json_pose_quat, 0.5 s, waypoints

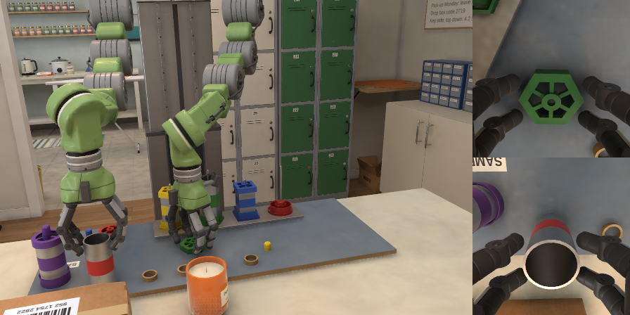R 654 -250 966, 0 0 -100, -1 100 0, 46, tips 19 -32 146, 18 30 146, -18 31 146, -18 -31 146. L 565 -60 891, 0 1 -100, 87 50 0, 55, tips 18 35 146, 18 -35 147, -18 -35 146, -18 35 146. Base. Camera 1380 -141 1335, -93 21 -30, 23 97 -3
{"right": {"position": [0.654, -0.250, 0.966], "rotation": [0.001, 0.005, -1.000, 0.000], "gripper": 0.046, "thumb": [0.019, -0.032, 0.146], "index": [0.018, 0.030, 0.146], "middle": [-0.018, 0.031, 0.146], "ring": [-0.018, -0.031, 0.146]}, "left": {"position": [0.565, -0.060, 0.891], "rotation": [0.002, -0.501, -0.865, -0.002], "gripper": 0.055, "thumb": [0.018, 0.035, 0.146], "index": [0.018, -0.035, 0.147], "middle": [-0.018, -0.035, 0.146], "ring": [-0.018, 0.035, 0.146]}, "base": [0.000, 0.000, 0.000]}

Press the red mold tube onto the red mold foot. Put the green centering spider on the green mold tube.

{"right": {"position": [0.654, -0.250, 0.952], "rotation": [0.000, 0.000, -1.000, 0.000], "gripper": 0.049, "thumb": [0.019, -0.033, 0.146], "index": [0.018, 0.032, 0.146], "middle": [-0.018, 0.033, 0.146], "ring": [-0.018, -0.033, 0.146]}, "left": {"position": [0.565, -0.060, 0.887], "rotation": [0.000, -0.500, -0.866, -0.002], "gripper": 0.056, "thumb": [0.018, 0.036, 0.146], "index": [0.018, -0.037, 0.146], "middle": [-0.018, -0.036, 0.146], "ring": [-0.018, 0.036, 0.146]}}
